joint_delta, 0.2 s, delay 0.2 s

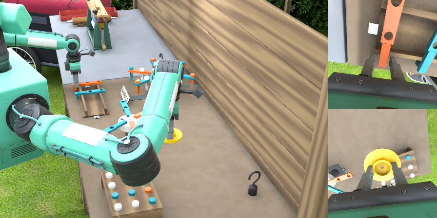R joints 132 76 -114 121 -74 99 -106, 439 -392 259, 1 0 -100, -50 -87 -1, 42. L joints 88 75 -99 100 88 -79 5, 532 497 46, 0 0 -100, -34 -94 0, 34. Torso joints 592. Base. Camera -304 -1392 1038, 51 71 -49, 81 -58 1

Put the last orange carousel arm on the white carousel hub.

R500500500500500500500490 L501499501502500499503500 B500500500
